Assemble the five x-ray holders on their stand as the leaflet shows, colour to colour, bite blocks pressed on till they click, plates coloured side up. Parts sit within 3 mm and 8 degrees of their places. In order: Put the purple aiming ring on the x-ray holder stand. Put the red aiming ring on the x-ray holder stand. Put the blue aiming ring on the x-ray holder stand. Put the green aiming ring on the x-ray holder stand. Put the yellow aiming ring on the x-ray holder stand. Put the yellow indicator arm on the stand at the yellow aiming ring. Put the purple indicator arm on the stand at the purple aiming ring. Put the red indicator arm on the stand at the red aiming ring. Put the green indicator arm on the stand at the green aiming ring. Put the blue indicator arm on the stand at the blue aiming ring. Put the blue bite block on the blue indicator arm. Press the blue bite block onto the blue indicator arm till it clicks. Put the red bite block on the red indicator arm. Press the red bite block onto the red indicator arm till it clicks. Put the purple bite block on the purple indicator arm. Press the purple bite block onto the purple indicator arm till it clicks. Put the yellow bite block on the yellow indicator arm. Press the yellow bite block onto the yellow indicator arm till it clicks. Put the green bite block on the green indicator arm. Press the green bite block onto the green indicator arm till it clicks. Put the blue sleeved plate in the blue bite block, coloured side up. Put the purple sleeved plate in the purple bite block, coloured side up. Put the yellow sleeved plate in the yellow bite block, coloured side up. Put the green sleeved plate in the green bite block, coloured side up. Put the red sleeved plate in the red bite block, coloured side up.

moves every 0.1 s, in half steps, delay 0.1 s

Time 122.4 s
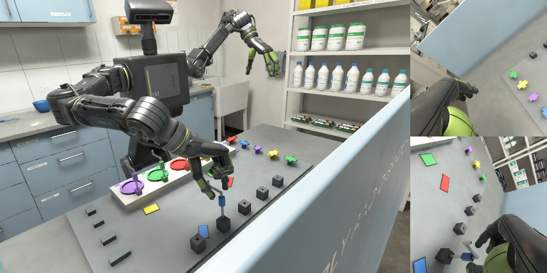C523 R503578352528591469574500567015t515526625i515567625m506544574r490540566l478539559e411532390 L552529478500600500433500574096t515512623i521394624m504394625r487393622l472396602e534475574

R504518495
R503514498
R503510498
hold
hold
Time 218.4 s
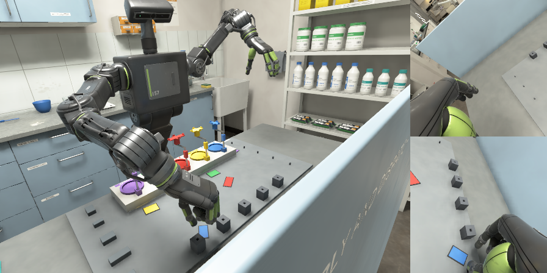C523 R492591344500600500600500506011t515529624i515566626m506543575r490540566l478539559e414538391 L552529478500600500433500574096t515512623i521394624m504394625r487393622l472396602e535474574

R498516504
R499534506
R501538504
R501530502
R500522503
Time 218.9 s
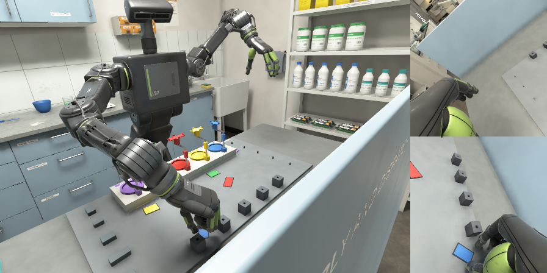C523 R492598345500600500600500506011t515529624i515566626m506543575r490540566l478539559e415542392 L552529478500600500433500574096t515512623i521394624m504394625r487393622l472396602e535474574

R498514504
R500506503
Rt500501500
hold
hold
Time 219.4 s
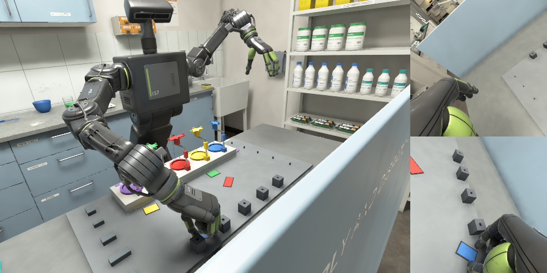C523 R492600345501600500600499505011t515529624i515566626m506543575r490540566l478539559e415542392 L552529478500600500433500574096t515512623i521394624m504394625r487393622l472396602e535474574

Ri500499500
hold
R497504502t500502500
hold
Ri499499500
hold
Ri500498499
Ri500498499
Rt500502499
Ri500502500
R500504503500500503500i500502501
R500504503i500502501
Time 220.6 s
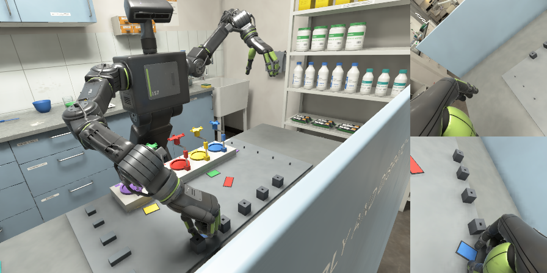C523 R492600345500600500600500505009t515530624i515564625m506543575r490540566l478539559e416542392 L552529478500600500433500574096t515512623i521394624m504394625r487393622l472396602e535474574

Rt500503500i500499500m500500499
Rt500499501i499502501
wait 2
Rt500498500i499504500m500500501
hold
Rt500498500
R497506502500500500500
hold
R496504501t500497501
